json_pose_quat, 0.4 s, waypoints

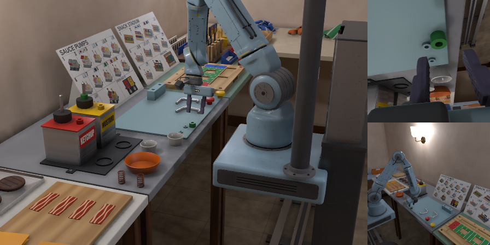R 374 -136 60, 0 32 -95, -100 0 0, 39. Base. Camera -178 1432 688, 32 -87 -38, -94 -34 -1
{"arm": {"position": [0.374, -0.136, 0.060], "rotation": [0.117, -0.699, 0.697, 0.115], "gripper": 0.039}, "base": [0.000, 0.000, 0.000]}

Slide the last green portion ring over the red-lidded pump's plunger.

{"arm": {"position": [0.372, -0.121, 0.016], "rotation": [0.114, -0.700, 0.697, 0.109]}}
